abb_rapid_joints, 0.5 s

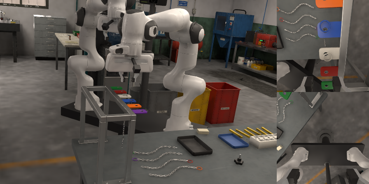R joints 45 2 7 78 0 99 51, 405 66 472, 0 0 -100, 0 -100 0, 80. L joints -5 4 12 95 -1 81 53, 643 293 349, 1 0 -100, 72 -70 0, 32. Camera 1718 864 667, -86 -42 -29, -46 88 9
T_ROB_R: MoveAbsJ [44.7,2.3,6.5,78.4,-0.3,99.3,51.2], vmax, fine, tool0;
T_ROB_R: g_MoveTo 80.0;
T_ROB_L: MoveAbsJ [-5.0,4.3,12.1,94.6,-1.1,80.8,53.1], vmax, fine, tool0;
T_ROB_L: g_MoveTo 32.5;

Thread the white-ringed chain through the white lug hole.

T_ROB_L: MoveAbsJ [-5.1,1.3,11.9,94.1,-0.4,84.3,52.7], vmax, fine, tool0;
